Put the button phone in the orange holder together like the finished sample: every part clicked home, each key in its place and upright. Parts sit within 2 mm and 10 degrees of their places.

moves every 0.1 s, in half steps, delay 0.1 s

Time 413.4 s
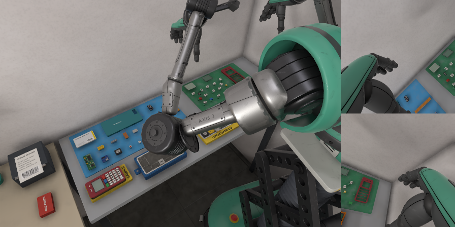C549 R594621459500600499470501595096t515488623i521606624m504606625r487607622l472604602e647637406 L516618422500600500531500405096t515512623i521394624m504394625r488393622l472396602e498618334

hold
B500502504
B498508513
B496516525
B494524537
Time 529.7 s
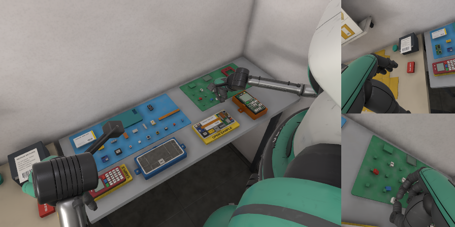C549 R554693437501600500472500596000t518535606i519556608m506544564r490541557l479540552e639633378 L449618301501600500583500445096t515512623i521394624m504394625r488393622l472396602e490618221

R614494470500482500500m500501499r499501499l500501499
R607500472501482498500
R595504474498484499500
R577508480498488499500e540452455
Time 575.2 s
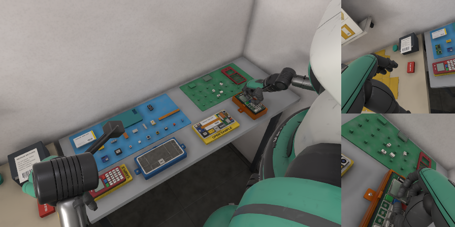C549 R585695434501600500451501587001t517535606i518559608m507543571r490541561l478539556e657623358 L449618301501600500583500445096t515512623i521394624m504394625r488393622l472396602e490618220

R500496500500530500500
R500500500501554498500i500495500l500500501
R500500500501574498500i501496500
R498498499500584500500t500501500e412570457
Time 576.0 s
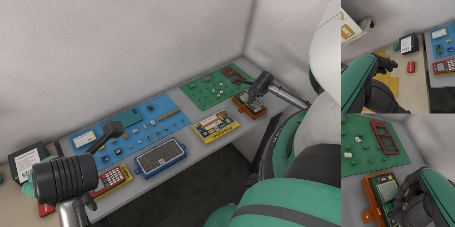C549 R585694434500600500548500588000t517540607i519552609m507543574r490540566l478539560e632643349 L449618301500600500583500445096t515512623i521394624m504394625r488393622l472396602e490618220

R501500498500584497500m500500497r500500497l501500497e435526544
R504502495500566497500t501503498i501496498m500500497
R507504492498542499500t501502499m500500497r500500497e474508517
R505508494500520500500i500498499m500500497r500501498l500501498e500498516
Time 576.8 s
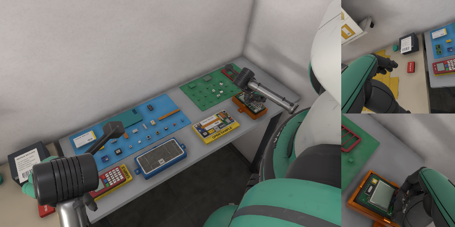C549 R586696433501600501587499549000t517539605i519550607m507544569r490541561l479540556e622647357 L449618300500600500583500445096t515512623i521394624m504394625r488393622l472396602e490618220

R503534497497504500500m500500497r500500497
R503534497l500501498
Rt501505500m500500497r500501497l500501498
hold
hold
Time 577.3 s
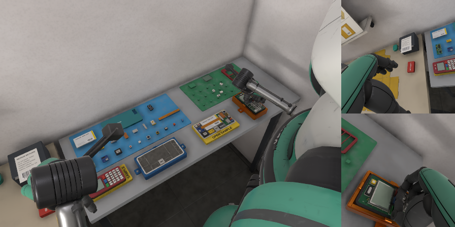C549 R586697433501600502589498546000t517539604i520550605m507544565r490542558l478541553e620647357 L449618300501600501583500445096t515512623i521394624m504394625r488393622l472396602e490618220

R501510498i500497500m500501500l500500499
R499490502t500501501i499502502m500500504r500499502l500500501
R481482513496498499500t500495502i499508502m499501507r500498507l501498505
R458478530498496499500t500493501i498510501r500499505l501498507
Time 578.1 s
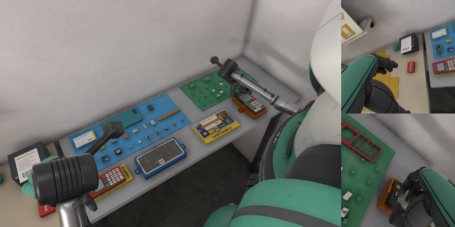C549 R568693445502600500586499551004t517533606i518561608m506543574r491540564l479539559e606647371 L449618301500600500583500445096t515512623i521394624m504394625r488393622l472396602e490618220

R415514561502492501500r500500502
R428518548502492501500
R450524533
R469524520502496501500
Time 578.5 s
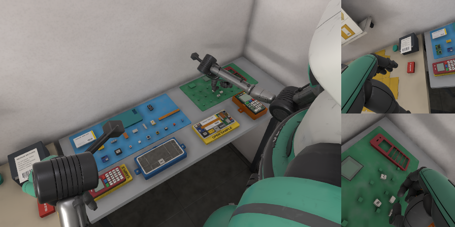C549 R554696455502600500583499556004t517533606i518561608m506543574r491540565l479539559e593644379 L449618301500600500583500445096t515512623i521394624m504394625r488393622l472396602e490618220

R485518508
hold
R500500500
hold
R500500500
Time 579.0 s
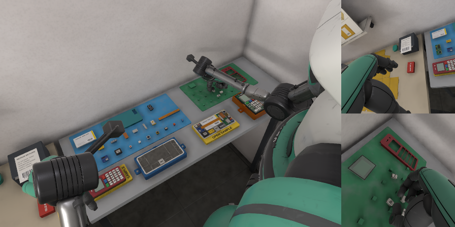C549 R551699457501600500583499556004t517533606i518561608m506543574r491540565l479539559e588642381 L449618301501600500583500445096t515512623i521394624m504394625r488393622l472396602e490618220

R497502503499506502500
R492506506499512502500
R493510508500514500500
R493514508500512500500
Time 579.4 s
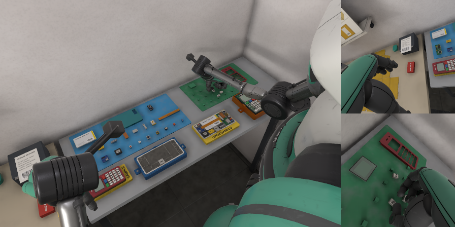C549 R550700458500600500586500552004t517533606i518561608m506543574r491540565l479539559e586641382 L449618301501600500583500445096t515512623i521394624m504394625r488393622l472396602e490618220

R496514505
R499514502t500503500i500497500
Rt500505500i501495500
hold
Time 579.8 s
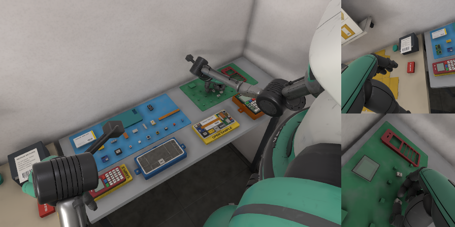C549 R549703459500600499588500548001t517535606i518559608m506543574r491540565l479539559e583640384 L449618301501600500583500445096t515512623i521394624m504394625r488393622l472396602e490618220

Ri501495500
Rt500497499i500499499
Rt500500498i500497498m500500499l500500499
Rt501503497i501496497m500500497r500500497l501500497
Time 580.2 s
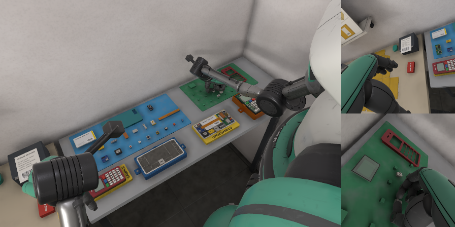C549 R549703459500600500588500548000t517535606i519557608m506543574r491540565l479539559e583640384 L449618301501600500583500445096t515512623i521394624m504394625r488393622l472396602e490618220

Ri501495498
Rm500500497
Rt500505498m500500497r499500497l501501497
Rm500500497
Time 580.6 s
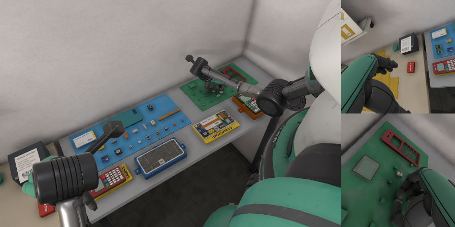C549 R549703459500600499588500548000t518535606i519556608m506543570r490540562l479539556e583640384 L449618301501600500583500445096t515512623i521394624m504394625r488393622l472396602e490618220

Rm500500497r500500497
Rm500500497r500501497l500500498
R500490500
R504478498t501505498m500500497r500501497l500500498
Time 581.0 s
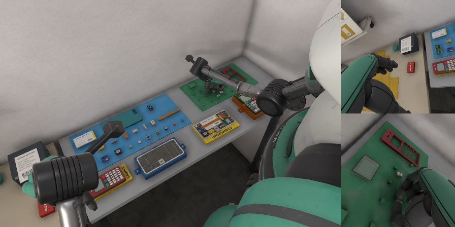C549 R549703459501600499588500548000t517535606i519556608m506543566r490541559l479540553e583640383 L449618301501600500583500445096t515512623i521394624m504394625r488393622l472396602e490618220

R516464490500486500500
R533456478500470500500
R557460460502448501500m500501498r499501499l500501499e625532458
R576468444500430500500e665520448
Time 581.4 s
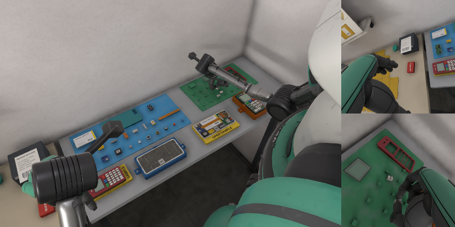C549 R554695456500600500579500561000t517535606i519556608m506543564r490541557l479540552e591643380 L449618301501600500583499445096t515512623i521394624m504394625r488393622l472396602e490618220

R587476435500418500500e681500433
R591484430499410502500e665486400
R595490429499406502500m500501500r500501499l500501500e654462385
R597496429500406500500e647432390
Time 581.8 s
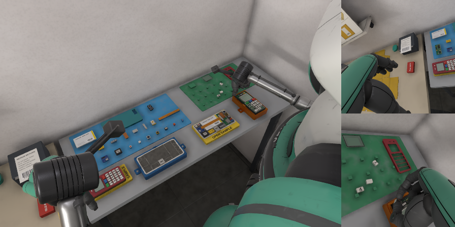C549 R572691442500600499528501596000t517535606i519556608m506544563r490542556l478541551e626644365 L450618301501600500583500445096t515512623i521394624m504394625r488393622l472396602e490618220

R591500433501412498500
R581506441502422501500
R564514455500440503500
R543520469499458502500
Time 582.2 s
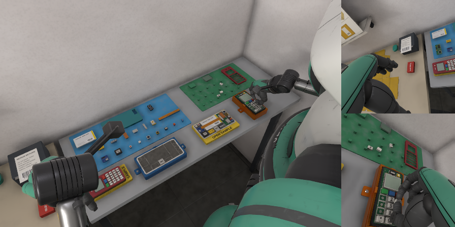C549 R591691428500600500467500595000t517535606i519556608m506545563r490543556l478542551e656625348 L449618301501600500583500445096t515512623i521394624m504394625r488393622l472396602e490618220

R526516483500476500500e526462501
R511508494500490500500e507490495
Re500500497
hold
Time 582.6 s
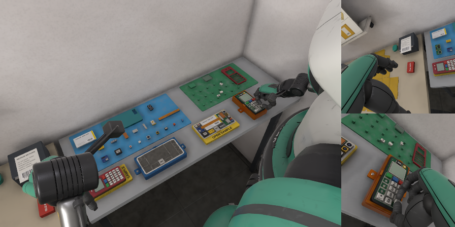C549 R595694425500600500453500588000t517535606i519556608m506545563r490543556l478542551e664615348 L449618301501600500583500445096t515512623i521394624m504394625r488393622l472396602e490618221

hold
hold
R501504498498496499500
R501510498498492499500e500500503
R501510498e494510495
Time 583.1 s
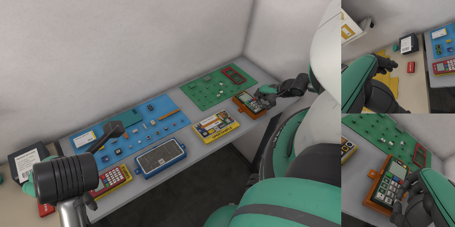C549 R596694425500600500452500588000t517535606i519556608m506545563r490543556l478542551e664614349 L449618301501600500583500445096t515512623i521394624m504394625r488393622l472396602e490618220

R500506500500498500500t501504498i500496498e494512489
Rt500501499i500499499
Rt500499500i500501500
hold
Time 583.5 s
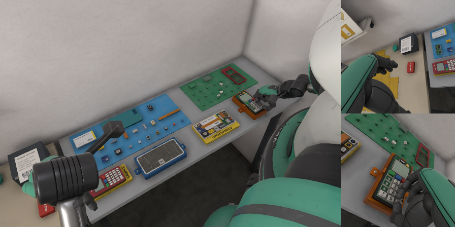C549 R596696425500600499450501586001t517535606i519556608m506545563r490543556l478542551e663616347 L449618301501600500583500445096t515512623i521394624m504394625r488393622l472396602e490618220

Rt500498500i500502500
Rt500499500i500503500m500499502r500499502l500499501
hold
R500494500t500501500m500499503r500499502l501499502
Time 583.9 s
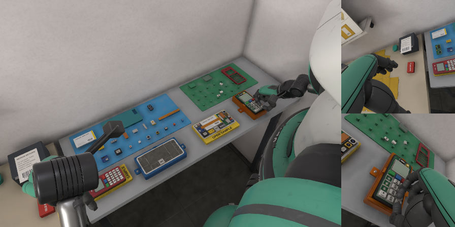C549 R596696425500600499450501586003t517534606i519558608m506545563r490543556l478542551e663616347 L449618301501600500583500445096t515512623i521394624m504394625r488393622l472396602e490618220

R500490500500502500500t500502500i500497500m500499510r500498509l501498508
R500492500500514500500t500505500i500495500
R500496500501530498500
R500498500501554498500i500495500
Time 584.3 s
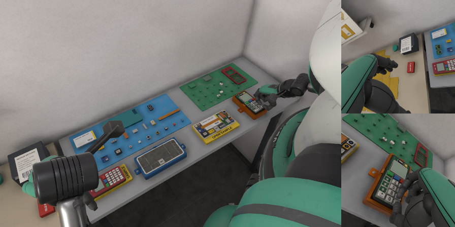C549 R596694425501600499456501590000t517537606i519556608m506543573r490540565l479539559e660620342 L449618301501600500583500445096t515512623i521394624m504394625r488393622l472396602e490618220

R498498499500574500500t500502500i500496500e428572442
R497498500500586500500e442554481
R499500502501588498500t500503500e459542517
R500500503501588498500t500504500e467536540
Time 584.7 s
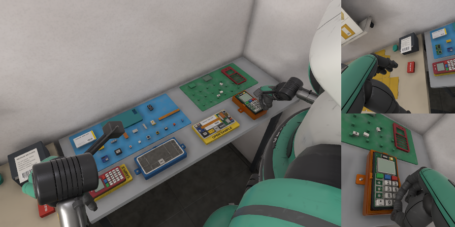C549 R596694424500600499510501600000t517539606i519552608m506543574r490540566l479539560e647632337 L449618301501600500583500445096t515512623i521394624m504394625r488393622l472396602e490618220

R502500501500588500500t500500499i500498499e465536555
R502498501500588500500t501502498i501496498m500500499r500501498l500500498e449542551
R500500500500584497500m500500497r500500497l501500497e439542545
R504502495498566499500r500500497
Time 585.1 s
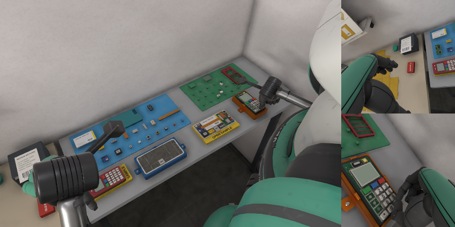C549 R596694425500600500562500579000t517540606i519552608m506543574r490540566l478539559e641639344 L449618301500600500583500445096t515512623i521394624m504394625r488393622l472396602e490618220

R509504492498542499500t500502499m500500497r500500497l501501498e474514517
R510510495498522499500m500500497l500501498e494504513
R506512500r500501498e499502510
R501518498500510500500e496502510
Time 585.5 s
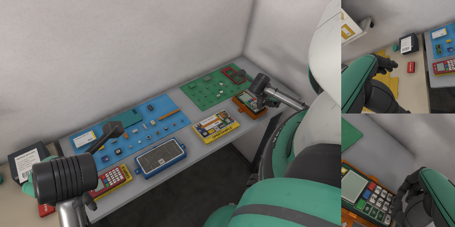C549 R597695424500600500585500553000t518540606i520551608m506543570r490540562l479540556e634643348 L449618301501600500583500445096t515512623i521394624m504394625r488393622l472396602e490618220

R500524497498514499500t500503499e491504511
R500530497497510500500t501506498i501496498m500501498r500501498l500501498
R503536497t501505499i500496499m500500497r500500497
Rm500500497r500501497l500501498
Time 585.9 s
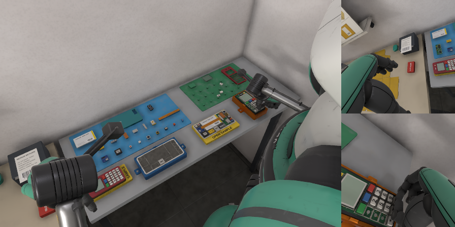C549 R597696424500600501589499546000t517540604i520550605m506544568r490541561l479540555e633643350 L449618300501600500583500445096t515512623i521394624m504394625r488393622l472396602e490618220

R501534498m500500497r500501497l500501498
Rl500501498
Rm500501498
R503528497
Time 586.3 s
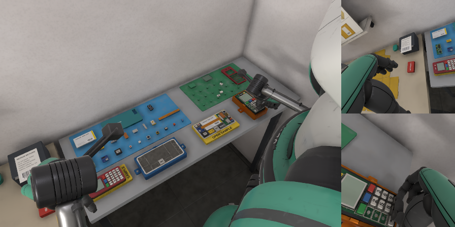C549 R597697424500600502589499545000t517539603i520550604m506544564r490542557l478542552e633643349 L449618300501600500583500445096t515512623i521394624m504394625r488393622l472396602e490618220

R503510497t501503502i500499502m500500501r500500501l501499501
R500490500t501499503i499505503m500500504r500497503l500499503
R487482518496496499500t500494502i498510502m500500507r500499505l501497506
R469478542498490499500i499509501m500499505r500499504l501498506
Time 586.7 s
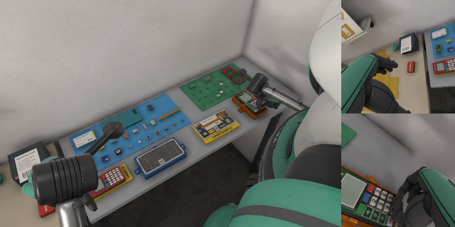C549 R597696424500600500589500546000t517540606i519552607m507544565r490541558l478541553e633643349 L449618301501600500583500445096t515512623i521394624m504394625r488393622l472396602e490618220

R451484561500486500500m500500503r500500503e470508564
R437490578500482500500m500500502r500500502l500500502e459506576
R432496589500480500500m500500502r500500502l500500502e448502580
R428502594500480500500m500500502r500500502e441498579
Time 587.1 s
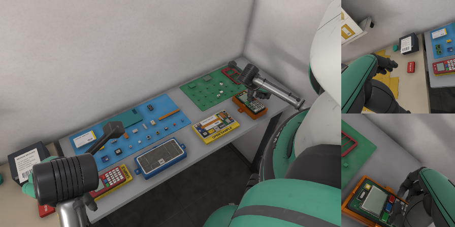C549 R586692438501600499583500555004t517534606i518561608m507544571r490540563l479539558e623645366 L449618301501600500583500445096t515512623i521394624m504394625r488393622l472396602e490618220

R427506595502480501500m500500502r500500502e438492576
R429508592502478501500m500500502r500500502
R436512582502480501500
R445518569502484501500m500500501
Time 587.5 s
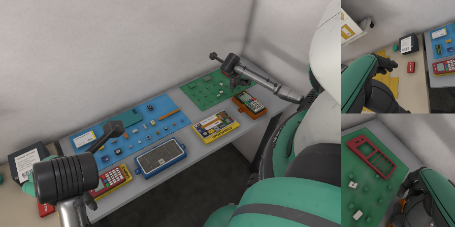C549 R572694456501600499575500566004t517533606i518561608m507544573r490540565l479539560e613643379 L449618301500600500583500445096t515512623i521394624m504394625r488393622l472396602e490618220

R461524548502490501500
R476526530502494501500
R489518512502496501500
hold
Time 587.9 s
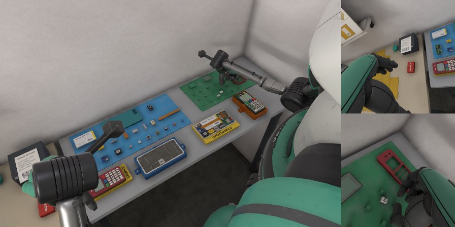C549 R563699468501600499569500572004t517533606i518561608m507544574r490540566l479539560e602641386 L449618301501600500583500445096t515512623i521394624m504394625r488393622l472396602e490618220

hold
hold
R499498502497480497500t500497500i499502500
R496496505497460495500
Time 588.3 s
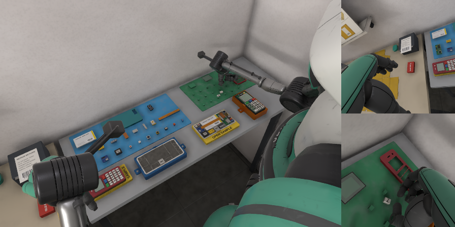C549 R563699468500600500569500572004t517533606i518561608m507544574r490540566l479539560e602641386 L449618301501600500583500445096t515512623i521394624m504394625r488393622l472396602e490618220

R498494506497442492500
R498496506495428490500i500501500
R496496507496420489500e567478514
R495498506498418487500e568470520
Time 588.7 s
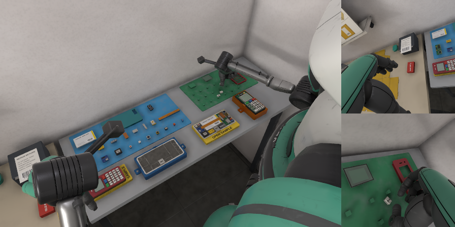C549 R563698469507600498535500594008t517531606i518563608m507544574r490540566l479539560e612639387 L449618301501600500583500445096t515512623i521394624m504394625r488393622l472396602e490618220

R495500503499416489500
R495502503501416487500
R497502503504424490500
R497502503504436493500
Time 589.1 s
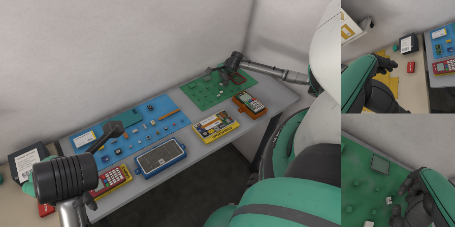C549 R562698471517598504474500597008t517531606i518563608m507544574r490540566l479539560e625632391 L449618301501600500583500445096t515512623i521394624m504394625r488393622l472396602e490618220

R499502502502450494500
R500502503503466497500
R502502501501482498500
hold
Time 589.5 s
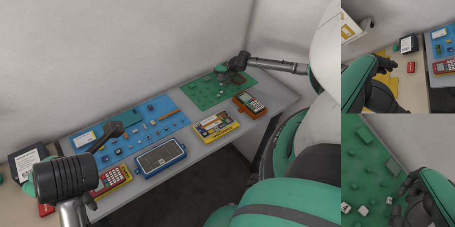C549 R562699472518597514438500579008t517531606i518563608m507544574r490540566l479539560e631625396 L449618301501600500583500445096t515512623i521394624m504394625r488393622l472396602e490618220

hold
hold
R494510498499498502500
R491520495499496502500
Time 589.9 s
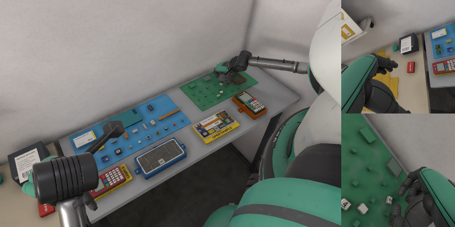C549 R562699472518597514437500578008t517531606i518563608m507544574r490540566l479539560e631625396 L449618301501600500583500445096t515512623i521394624m504394625r488393622l472396602e490618220

R493520496
R498516499t500503500i500497500
Rt501505500i501495500
hold
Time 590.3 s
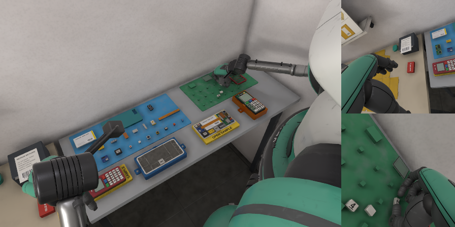C549 R561703471518597514436500577006t517532606i518562608m507544574r490540566l479539560e629627395 L449618301501600500583500445096t515512623i521394624m504394625r488393622l472396602e490618220

R500500500t500503500i500495500
Rt500498500i500499500
Rt500500499i500497498m500500499r500500499l500500499
Rt501503497i501495496m500500497r500500497l500500497
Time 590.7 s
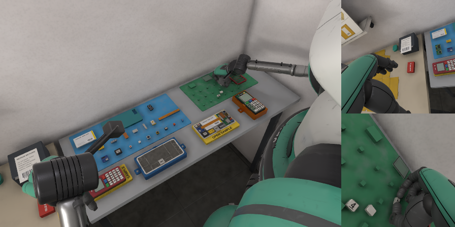C549 R561703471517597514436500577003t517533607i518559609m507544574r490540566l479539560e629627395 L449618301501600500583500445096t515512623i521394624m504394625r488393622l472396602e490618220

Rt501505497i501494497l501500497
Rt500505498m500500497r500500497
Rm500500497r500500497l501501497
Rm500500497
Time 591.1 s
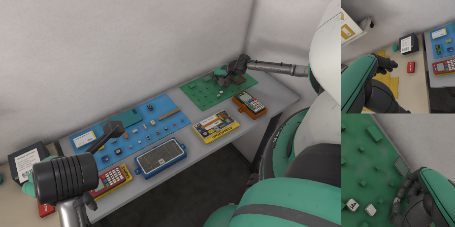C549 R561703471517597514436500577003t518533606i518558608m507544570r490540562l479539556e629627395 L449618301501600500583500445096t515512623i521394624m504394625r488393622l472396602e490618220

Rm500500497r500500497
R500498500m500500497r500500497l500500498
R500490500
R503478497500502500500m500500497r499501497l500500498
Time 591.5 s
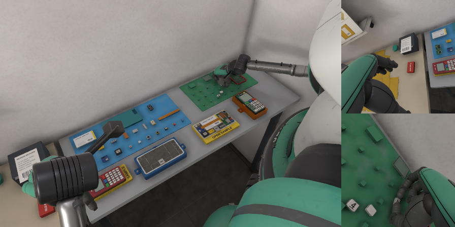C549 R560703471517597514436500577003t518533607i518558608m507544567r491540559l479540554e629627395 L449618301501600500583500445096t515512623i521394624m504394625r488393622l472396602e490618220

R510466485500516500500
R516460469500534500500
R528466450500556500500m500501498r500501499l500501499
R538472435500572500500e508534451
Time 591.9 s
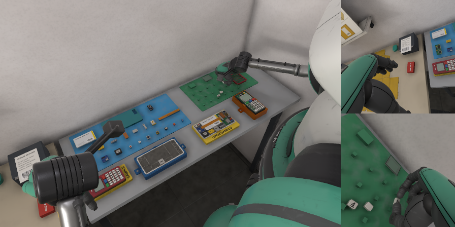C549 R563696466519597511450500587003t518533607i518558608m507544564r490541557l479540552e633627393 L449618301501600500583500445096t515512623i521394624m504394625r488393622l472396602e490618220

R545480425500584500500e495540448
R547486422498590499500r500502499l500501499e482544447
R547490419498590499500
R547496419497590497500
